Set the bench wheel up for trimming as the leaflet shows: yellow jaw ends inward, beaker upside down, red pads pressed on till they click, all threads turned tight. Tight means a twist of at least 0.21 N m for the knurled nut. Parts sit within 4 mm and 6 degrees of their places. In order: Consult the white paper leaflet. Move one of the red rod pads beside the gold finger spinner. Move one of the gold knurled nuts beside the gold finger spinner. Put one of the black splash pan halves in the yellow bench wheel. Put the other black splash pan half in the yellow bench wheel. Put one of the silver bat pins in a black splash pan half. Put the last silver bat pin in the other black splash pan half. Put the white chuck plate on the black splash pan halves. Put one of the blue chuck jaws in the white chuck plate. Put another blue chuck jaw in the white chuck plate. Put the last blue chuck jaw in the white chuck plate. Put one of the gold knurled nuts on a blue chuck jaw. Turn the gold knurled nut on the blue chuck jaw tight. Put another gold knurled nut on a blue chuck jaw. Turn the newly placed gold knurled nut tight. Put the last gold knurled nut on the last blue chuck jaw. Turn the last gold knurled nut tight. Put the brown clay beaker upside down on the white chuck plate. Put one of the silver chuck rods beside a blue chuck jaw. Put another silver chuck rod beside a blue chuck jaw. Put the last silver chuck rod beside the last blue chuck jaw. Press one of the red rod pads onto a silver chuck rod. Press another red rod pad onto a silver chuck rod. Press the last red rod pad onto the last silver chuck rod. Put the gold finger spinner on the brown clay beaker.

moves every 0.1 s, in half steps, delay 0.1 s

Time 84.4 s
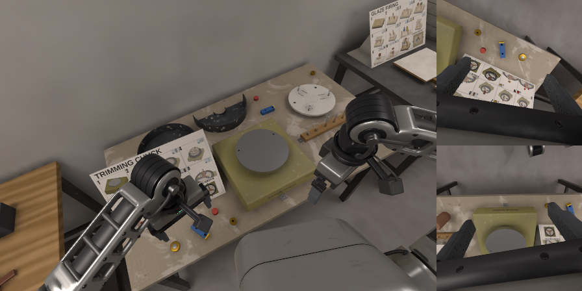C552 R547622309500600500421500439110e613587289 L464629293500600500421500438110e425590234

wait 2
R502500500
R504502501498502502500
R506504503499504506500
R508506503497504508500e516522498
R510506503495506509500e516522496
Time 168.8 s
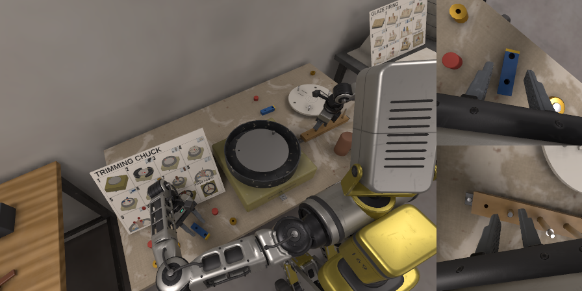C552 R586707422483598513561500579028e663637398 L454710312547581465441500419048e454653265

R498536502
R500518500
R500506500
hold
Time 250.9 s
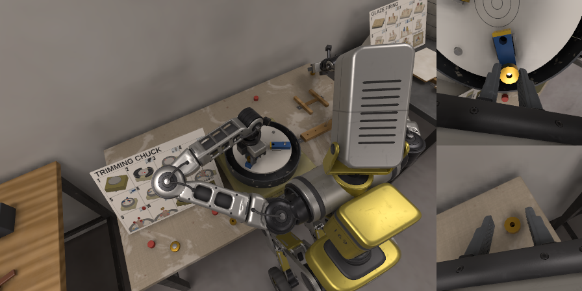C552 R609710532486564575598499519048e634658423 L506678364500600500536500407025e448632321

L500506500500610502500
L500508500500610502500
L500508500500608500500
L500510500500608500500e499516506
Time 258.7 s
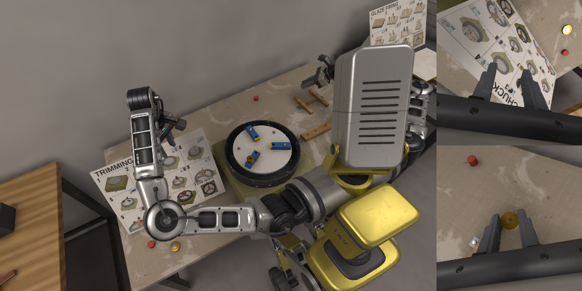C552 R579699483427565520526500596025e660659412 L439642355500600500453500412037e452620291

R446464394500434502500
R446462394498434502500
R451462395498432500500
R451464395500432500500e463488523
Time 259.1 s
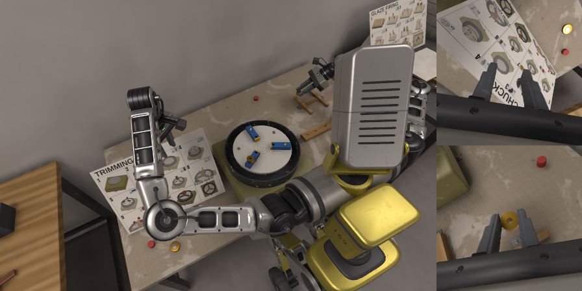C552 R569692461425565484479500598025e656658414 L439642355500600500453500412037e452620291

R453464395500434500500
R455462395500434500500
R457462397498434500500
R457464401498436500500
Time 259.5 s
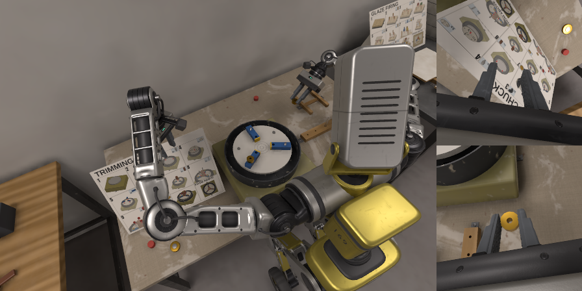C552 R559684439441565451436500577025e646656419 L439642355500600500453500412037e452620291

R460464402500436500500
R462464402500436500500
R462466402500436500500e418482518
R462466404498436500500e409478513 Le500498498
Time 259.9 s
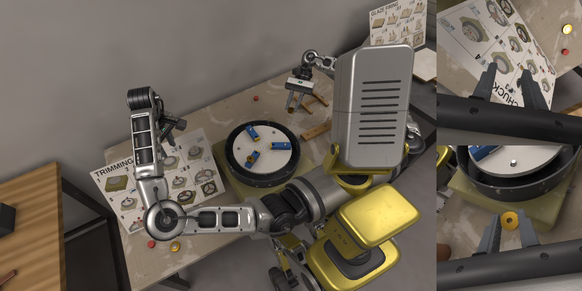C552 R551677418470565430408500539025e630653424 L439642355500600500453500412037e452620291

R462464406498436500500
R462466408500436500500 L500500500
R463464410500436500500
R463464412500436500500e385466480
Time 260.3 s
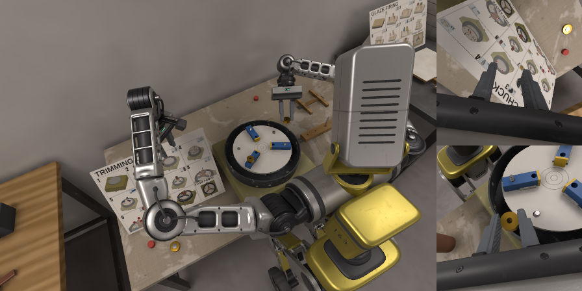C552 R543669398506565424400500492025e608649424 L439642355500600500453500412037e452620291

R465466416500440500500e396450471
R477480444500460500500e428460475
R491492479e474482489
hold
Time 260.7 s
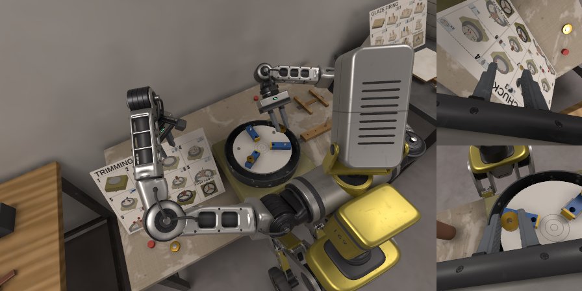C552 R538665386529565429407500462025e593642419 L439642355500600500453500412037e452620291

hold
R506504483
R514508466
R515512462
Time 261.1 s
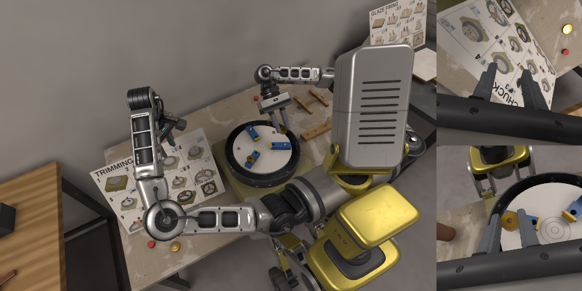C552 R539666383528565429407500463025e595642420 L439642355500600500453500412037e452620291

R512516468
R506526481
R503534494
R500524500
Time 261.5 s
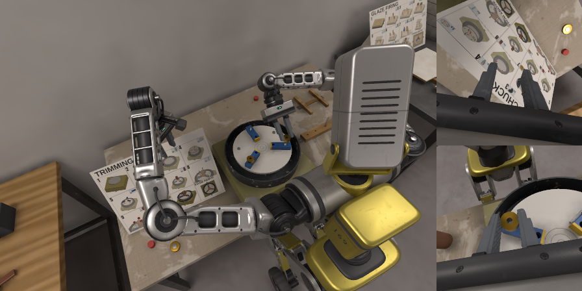C552 R541671378528564429407500463025e597645421 L439642355500600500453500412037e452620291

hold
hold
hold
R500502500
R500506500
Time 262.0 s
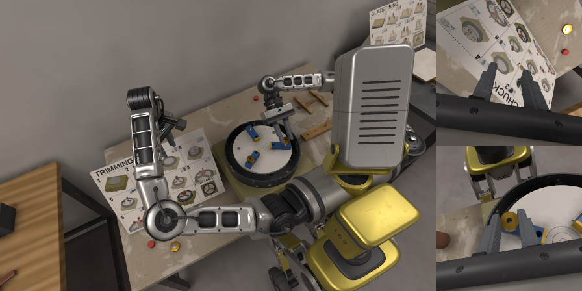C552 R541672378528564429407500463025e597646421 L439642355500600500453500412037e452620291

R500508500
R500510500
R500510500
R500510500
